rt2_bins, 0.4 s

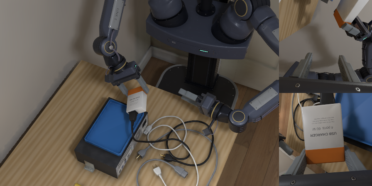R 546 -93 163, 10 56 -82, 28 -81 -52, 68. L 486 70 153, -21 -98 -4, 34 -11 94, 53. Camera 1362 299 1391, -54 -25 -81, -38 92 -3

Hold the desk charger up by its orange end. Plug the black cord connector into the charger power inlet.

0 161 110 122 78 108 151 121 128 128 128 128 128 128 133
